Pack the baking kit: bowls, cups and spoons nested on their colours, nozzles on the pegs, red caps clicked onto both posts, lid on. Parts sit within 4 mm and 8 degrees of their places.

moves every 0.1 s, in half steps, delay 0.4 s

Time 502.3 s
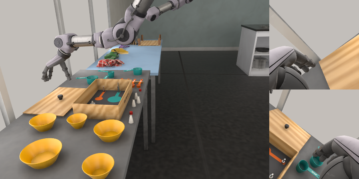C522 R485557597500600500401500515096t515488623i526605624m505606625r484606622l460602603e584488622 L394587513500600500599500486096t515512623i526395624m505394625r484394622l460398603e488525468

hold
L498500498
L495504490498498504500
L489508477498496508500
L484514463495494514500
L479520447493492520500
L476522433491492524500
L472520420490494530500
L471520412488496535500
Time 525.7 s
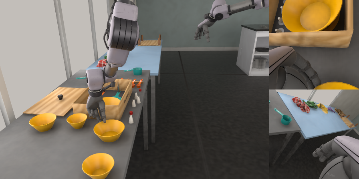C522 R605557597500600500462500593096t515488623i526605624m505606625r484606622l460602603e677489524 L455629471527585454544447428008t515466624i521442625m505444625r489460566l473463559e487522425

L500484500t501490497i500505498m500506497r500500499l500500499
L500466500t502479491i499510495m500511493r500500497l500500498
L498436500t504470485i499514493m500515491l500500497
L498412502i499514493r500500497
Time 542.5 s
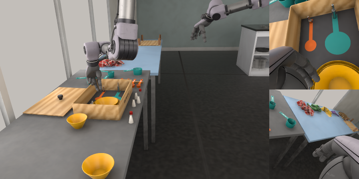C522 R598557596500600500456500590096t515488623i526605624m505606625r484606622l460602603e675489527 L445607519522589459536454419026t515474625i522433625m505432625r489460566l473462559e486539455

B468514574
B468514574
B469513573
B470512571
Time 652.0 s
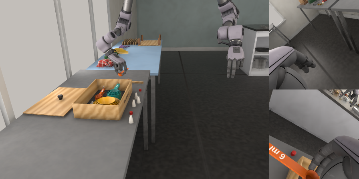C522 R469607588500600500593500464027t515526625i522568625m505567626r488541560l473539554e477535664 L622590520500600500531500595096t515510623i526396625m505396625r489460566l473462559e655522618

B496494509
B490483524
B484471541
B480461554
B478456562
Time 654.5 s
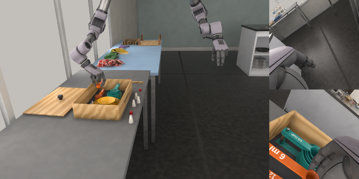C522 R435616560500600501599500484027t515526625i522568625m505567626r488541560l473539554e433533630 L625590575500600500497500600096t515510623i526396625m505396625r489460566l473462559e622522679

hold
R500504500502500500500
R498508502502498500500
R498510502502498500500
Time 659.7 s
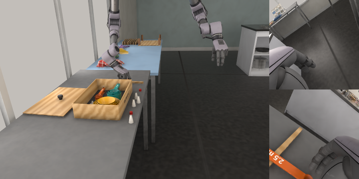C522 R473635614500600500597500477028t516527623i523570625m505571625r489540565l473538559e458534677 L625590575500600500497500600096t515510623i526396625m505396625r489460566l473462559e622522679

hold
Rt500501500i500497500m500498500
Rt500505500i499495500m500495500
Ri499495500m500495500
Ri499494500m500495500
Rt500503500i499494500m500495500
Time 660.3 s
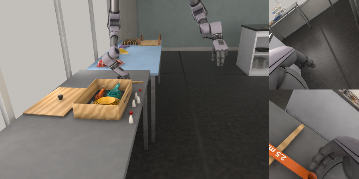C522 R473637614500600500597500477035t515522624i523572625m505572625r489540566l473538559e458535675 L625590575500600500497500600096t515510623i526396625m505396625r489460566l473462559e622522679

Rt500503500i499494500m500495500
Rt500503501i499494500m500495500
Rt500499500i500499500m500495500
Rm500495500
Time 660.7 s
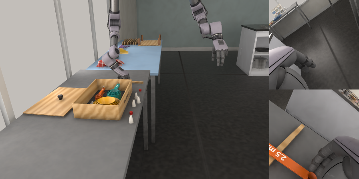C522 R473637614500600500597500477024t515526624i522565626m505566625r489540566l473538559e458535675 L625590575500600500497500600096t515510623i526396625m505396625r489460566l473462559e622522679

Ri500500499m500494499
Rt500505499i500496499m500499499
Rt500508499i500495499m500500499r500500498l500500498
R500498500r500500497
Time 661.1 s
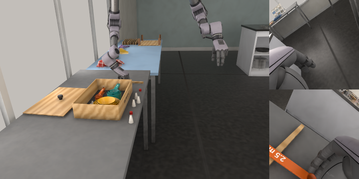C522 R473637614500600500597500477019t515527625i522562626m505560626r489540566l473538559e458535675 L625590575500600500497500600096t515510623i526396625m505396625r489460566l473462559e622522679

R500486500m500499499l500500497
R498470498t501505499m500498499r500500497
R494444494l500501498
R489420483r500501498
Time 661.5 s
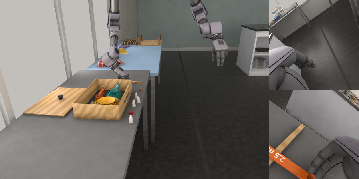C522 R473637614500600500597500477017t514527624i522561626m505559625r489540565l473538558e458535675 L625590575500600500497500600096t515510623i526396625m505396625r489460566l473462559e622522679

R478414469500498498500
R466420454
R457434438500498500500t501506499r500500499l500500499
R450452429500496500500
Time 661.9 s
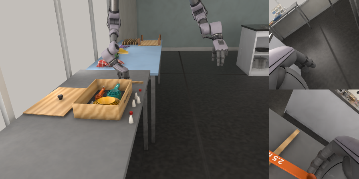C522 R473628613499600500597501477017t514528625i522561626m505559625r489540562l473538556e457533679 L625590575500600500497500600096t515510623i526396625m505396625r489460566l473462559e622522679

R446468421i500495499
R442480419500498500500m500499500
R442492419500496500500
R440498417
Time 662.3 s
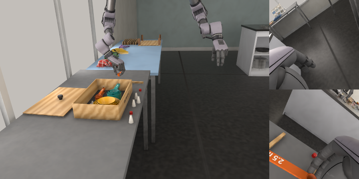C522 R465612602500600500598500478017t515528625i522561626m505559625r488541561l473539555e447531679 L625590575499600500497500600096t515510623i526396625m505396625r489460566l473462559e622522679

R441502415500498500500
R442504417500496500500
R442506419
R444512423500498502500
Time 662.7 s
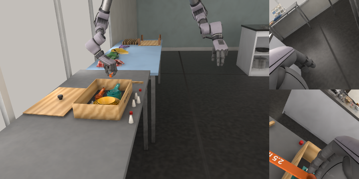C522 R452608584500600500598500481017t515528625i522561626m505559625r489541560l473539555e434532663 L625590575500600500497500600096t515510623i526396625m505396625r489460566l473462559e622522679

R461530444500498502500
R478546467
R491542487
R498528496
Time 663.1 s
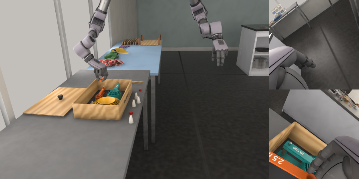C522 R439609566500600500599500483017t515528625i522561626m505559625r489541560l473539555e430533642 L625590575500600500497500600096t515510623i526396625m505396625r489460566l473462559e622522679

R500514502
R502504502500498500500
hold
R500500500
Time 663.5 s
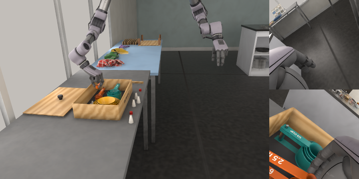C522 R435617559500600500599500484017t515528625i522561626m505559625r489541560l473539555e433532627 L625590575500600500497500600096t515510623i526396625m505396625r489460566l473462559e622522679

R500502500
R500504498502502500500
R500506496504504500500
R500508496506504500500
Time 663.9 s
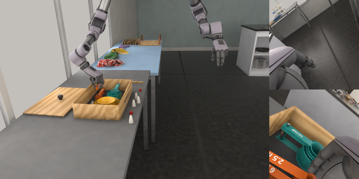C522 R435619559500600500599500484017t515528625i522561626m505559625r489541560l473539555e433532626 L625590575500600500497500600096t515510623i526396625m505396625r489460566l473462559e622522679

R500510498
R500516500502502498500
R500522500
R500526500500500500500
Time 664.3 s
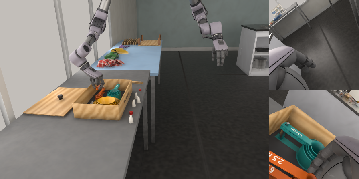C522 R435620559500600502598500483017t515528625i522561626m505559625r489541560l473539555e434532625 L625590575500600500497500600096t515510623i526396625m505396625r489460566l473462559e622522679

R500526498
R500522500
R500516500
hold
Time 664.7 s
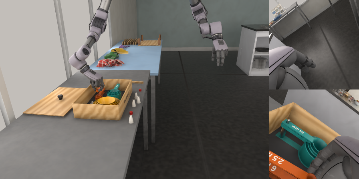C522 R435624559501600504598500481017t515528625i522561626m505559625r489541560l473539555e436532620 L625590575500600500497500600096t515510623i526396625m505396625r489460566l473462559e622522679

hold
hold
R500506500t501503500i500498499
R500512500t501500500i500499500m500500501
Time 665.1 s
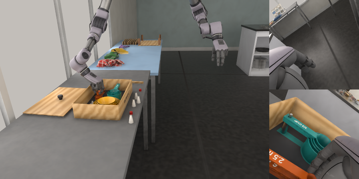C522 R435628559501600504598500482017t515528625i522561626m505559625r489541560l473539555e438531615 L625590575500600500497500600096t515510623i526396625m505396625r489460566l473462559e622522679

R500510500t500499500i500501500m500501500
R500506500i500501500
Rt500499500i500501500m500502500
R500498498t500499500i500502500m500502500
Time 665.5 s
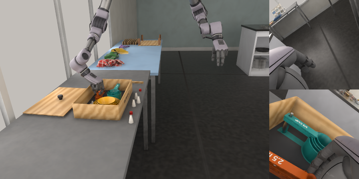C522 R435629559501600504598500482018t515527625i522561626m505559625r489541560l473539555e438531614 L625590575500600500497500600096t515510623i526396625m505396625r489460566l473462559e622522679

R500488498t500496500i500505500m500506500
R500476500t500494499i501509499m500509499r500499503l500499502
R498458502t500496500m500508500r500499504l500499504
R498440500t500499500i500504500r500499504
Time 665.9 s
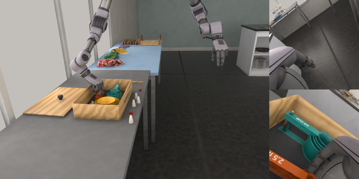C522 R435630559501600504598500482021t515526625i522562626m505561626r489541560l473539555e438530612 L625590575500600500497500600096t515510623i526396625m505396625r489460566l473462559e622522679

R500432500t500502500i500501500r500500503l500500503
R502436502
R502450502
R500470500r500500501
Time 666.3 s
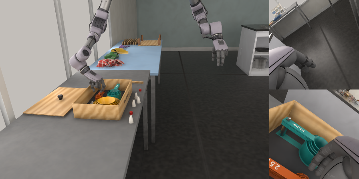C522 R435623559500600504598500482034t515521624i523570625m505569625r489540563l473538557e436532619 L625590575500600500497500600096t515510623i526396625m505396625r489460566l473462559e622522679

R500486498
R500496500
hold
hold
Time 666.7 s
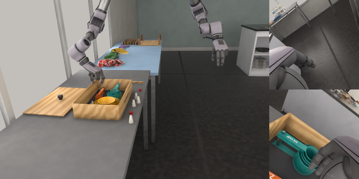C522 R435610559500600504598501482032t515523624i523571626m505570625r489540565l473538559e431532629 L625590575499600500497500600096t515510623i526396625m505396625r489460566l473462559e622522679

B500500501
B502498507
B505493517
B508488530
B512485542
B515481552
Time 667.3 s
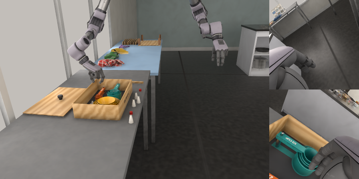C522 R435609559501600504598500482032t515523624i523571625m505570625r489540566l473538559e430532630 L625590576500600500497500600096t515510623i526396625m505396625r489460566l473462559e622522679

B518478560
B520476567
B521475573
B522474576
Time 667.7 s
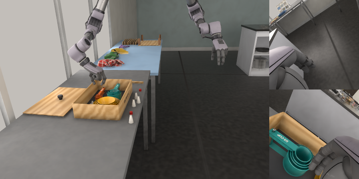C522 R439609548500600504600500490032t515523624i523571625m505570625r489540566l473538559e428532618 L627590581499600500488500599096t515510623i526396625m505396625r489460566l473462559e615522684

B522474574
B521474572
B520475569
B518478562
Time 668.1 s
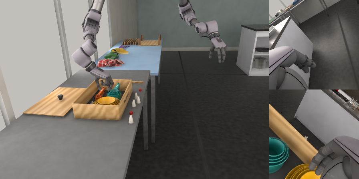C522 R453609524499600504599500511032t515523624i523571625m505570625r489540566l473538559e428532591 L630590595499600500468500595096t515510623i526396625m505396625r489460566l473462559e598522693

B517480555
B513484545
B510488535
B506492523
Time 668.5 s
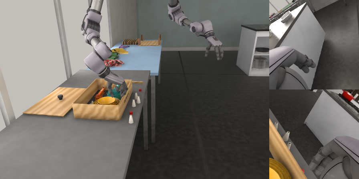C522 R475609500498600504594500535032t515523624i523571625m505570625r489540566l473538559e436532555 L630590611499600500446500584096t515510623i526396625m505396625r489460566l473462559e572522699

B503496510
hold
hold
hold
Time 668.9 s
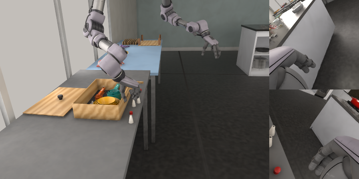C522 R489609490498600503589500546032t515523624i523571625m505570625r489540566l473538559e442532543 L628590619499600500436500577096t515510623i526396625m505396625r489460566l473462559e563522699

hold
hold
R496510500500504500500
R492524498498508500500
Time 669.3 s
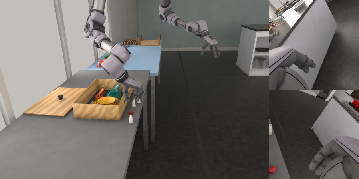C522 R491609488498600503588500548032t515523624i523571625m505570625r489540566l473538559e443532541 L628590620499600500435500576096t515510623i526396625m505396625r489460566l473462559e561522699

R488542495496512498500
R486552495496516498500
R488546495496514498500
R494528496496508498500
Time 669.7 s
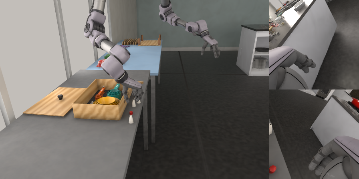C522 R490611488498600503589500546032t515523624i523571625m505570625r489540566l473538559e443532541 L628590620499600500435500576096t515510623i526396625m505396625r489460566l473462559e561522699

R496514498
hold
hold
hold
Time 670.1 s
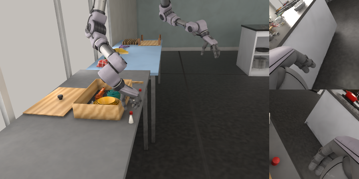C522 R488621487500600501593500537032t515523624i523571625m505570625r489540566l473538559e444532541 L628590620499600500435500576096t515510623i526396625m505396625r489460566l473462559e561522699

R500510498t500503500i500497500m500497500
R500522496t501507499i500496499m500496499r500500499
R500534498t500501500i500498500m500498500r500501500
R500544498t500503500i500498500m500498500r500501500
R502538500t501510498i500495499m500495499r500500498l500500498
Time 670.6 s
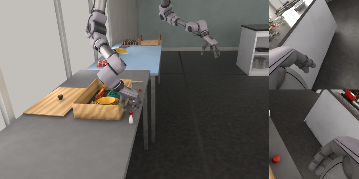C522 R487622487500600500593500536032t515523624i523571625m505570625r489540566l473538559e445532540 L628590620499600500435500576096t515510623i526396625m505396625r489460566l473462559e561522699

R502524500498500502500t500500501i500499500m500501500r500499500l500500501
R498512500t500498500i500501500m500502500l500500501
hold
Rt500497500
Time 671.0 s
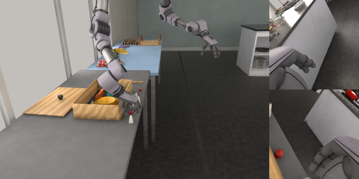C522 R487629487500600500593499536026t515526624i522568625m505567625r489541566l473538559e452531536 L628590620500600500435500576096t515510623i526396625m505396625r489460566l473462559e561522699

hold
Rt500501500i500499500m500498500
Rt500505500i500496500m500495500
hold
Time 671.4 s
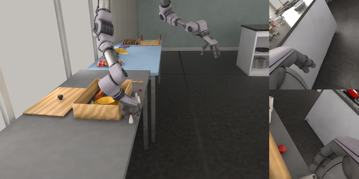C522 R487632486500600499593501536024t515528624i522567625m505567625r489540566l473538560e456531534 L628590620499600500435500576096t515510623i526396625m505396625r489460566l473462559e561522699

Rt500504500i500496500m500495500
Rt500504500i500496500m500495500
Ri500496500m500495500
Rt500504500i500495500m500495500
Rt500504500i500495500m500495500
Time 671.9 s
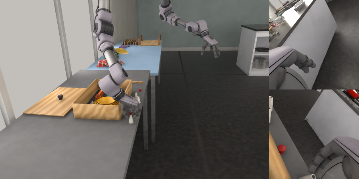C522 R487632486500600499593501536018t515531624i522564625m505563625r489540566l473538560e455531534 L628590620499600500435500576096t515510623i526396625m505396625r489460566l473462559e561522699

Rt500504500i500495500m500495500
Rt500499500i500500499m500495500
Rt500502499i500498499m500499499
R500502500t501507498i500497499m500498499r500501498l500500498
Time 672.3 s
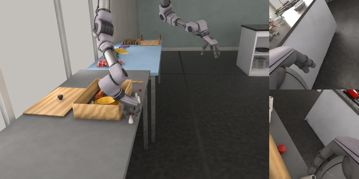C522 R487632486500600499593501536009t515534624i522559625m505557625r489540566l473538560e455531534 L628590620499600500435500576096t515510623i526396625m505396625r489460566l473462559e561522699

R500498500t500507498m500500499r500500497
R500484500l500500497
R498464502t500504499r500500497
R492436502502496500500m500498499r500501498l500500498
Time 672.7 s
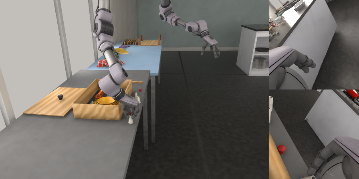C522 R487632486500600499593501536006t515534624i521557625m505555625r489540565l473538560e456531534 L628590620499600500435500576096t515510623i526396625m505396625r489460566l473462559e561522699

R486412505502490500500l500501498
R471404510502480502500t501505499m500497499r500501499
R459414518502472504500i500496499r500501499
R453438517504468506500r500501498l500500499
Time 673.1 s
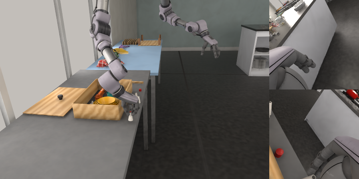C522 R487627487499600499593501536006t515536624i521558626m505556626r489540562l473538557e451532537 L628590620499600500435500576096t515510623i526396625m505396625r489460566l473462559e561522699

R449460519504464506500
R447480519504462506500l500500499
R445492521504462506500
R447498519502464506500
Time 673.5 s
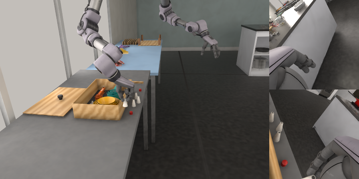C522 R480607489497600500586503551006t515535624i521557626m505555626r488541561l473539555e434530542 L628590620499600500435500576096t515510623i526396625m505396625r489460566l473462559e561522699

R447500519500464508500
R447500521500464508500
R447500521500462506500
R447500521500462506500
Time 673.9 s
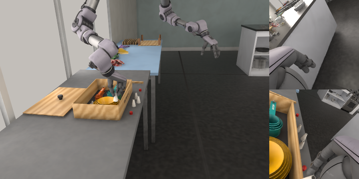C522 R468603494492600500568505573006t515535625i521557626m505555625r488542559l473539554e427526541 L628590620499600500435500576096t515510623i526396625m505396625r489460566l473462559e561522699

R449500521500464508500
R449500519498464508500
R447500519498464506500
R447500521498464506500
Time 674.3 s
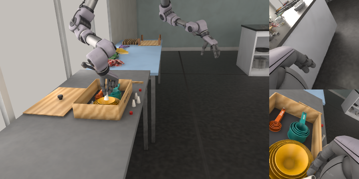C522 R456603498488599496544509590006t515535625i521557626m505555625r488542559l473539554e423525544 L628590620499600500435500576096t515510623i526396625m505396625r489460566l473462559e561522699

R447502523498464508500
R449504523496464506500
R449508521496464506500
R447516521496464506500
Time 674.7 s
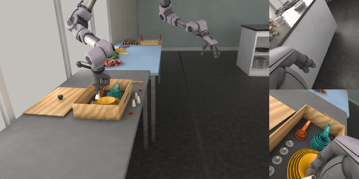C522 R444603503485598491517512598006t515535625i521557626m505555625r488542559l473539554e419524548 L628590620499600500435500576096t515510623i526396625m505396625r489460566l473462559e561522699

R447528521496464504500
R453552519496468504500
R459570516496472504500
R479564513496484502500
